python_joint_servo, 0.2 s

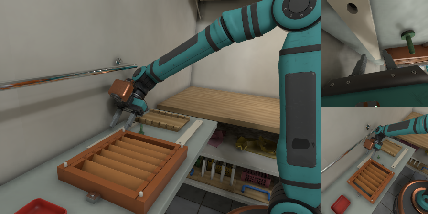R joints -4 6 116 50 69 -124, 641 201 29, -8 71 -70, -97 -21 -9, 46. Camera 96 704 345, 56 -77 -30, -80 -60 6
arm.servo_j([-0.072, 0.112, 2.028, 0.864, 1.211, -2.157])
arm.gripper.move(0.046)

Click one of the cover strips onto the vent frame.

arm.servo_j([-0.072, 0.119, 2.038, 0.869, 1.200, -2.172])
